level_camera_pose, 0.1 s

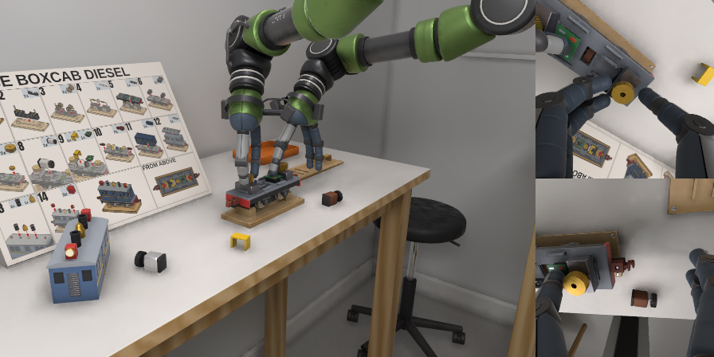R 62 283 944, -9 99 -10, 62 14 77, 126, tips 0 -75 145, 12 74 146, -12 74 146. L -34 263 821, 1 100 5, -11 5 -99, 29, tips 0 24 146, 12 -22 146, -12 -22 147. Base. Camera 351, 1 31 95, 100 -2 0
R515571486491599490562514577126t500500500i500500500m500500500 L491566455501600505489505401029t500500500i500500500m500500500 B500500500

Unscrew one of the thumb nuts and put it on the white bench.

R516573486493600493563510577117t500514504 L491566455504600504433505426029
